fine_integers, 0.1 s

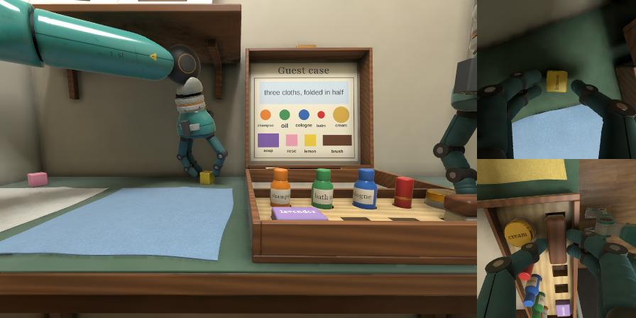R 380 -265 60, 0 2 -100, -100 4 0, 24, tips 0 -21 146, 12 21 147, -12 21 147. L 655 80 36, 30 -13 -95, -38 -93 1, 39, tips 0 28 145, 12 -28 146, -12 -28 146. Base. Head 0 7. Camera 182 0 119, 99 0 -12, 0 -100 0
38031,-26525,5992,-21681,22580,158,2445,0,-2070,14553,1151,2057,14690,-1151,2112,14661,65501,7956,3555,29695,-5823,4930,3895,0,2821,14472,1151,-2797,14595,-1152,-2771,14610,0,0,0,-12,1194

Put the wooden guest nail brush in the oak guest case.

38035,-26524,6006,-21680,22581,157,3046,0,-2370,14556,1151,2314,14678,-1152,2369,14650,65851,7839,3342,29786,-5673,4918,3448,0,2532,14431,1152,-2545,14554,-1151,-2518,14568,0,-25,-1,-23,1204
